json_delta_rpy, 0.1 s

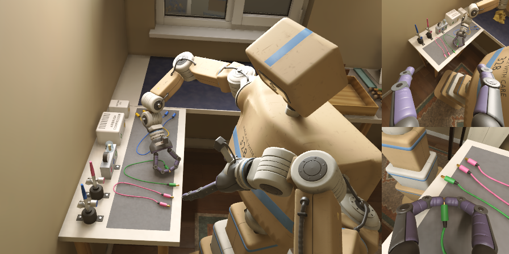R 280 -275 16, -16 77 -61, 98 20 0, 0, tips 0 -11 127, 0 6 128. L 268 87 389, 24 -66 -71, -85 -50 18, 126, tips 0 75 146, 0 -74 147. Base. Camera 471 552 945, -24 -74 -63, -96 26 6

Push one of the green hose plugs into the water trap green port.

{"right": {"position": {"x": 8.0, "y": -6.5, "z": 1.1}, "rotation": {"roll": 0.1, "pitch": 0.1, "yaw": -6.0}, "thumb": {"thumb_x": 0.0, "thumb_y": 2.0, "thumb_z": -1.0}, "index": {"index_x": 0.0, "index_y": -2.0, "index_z": -2.0}}}
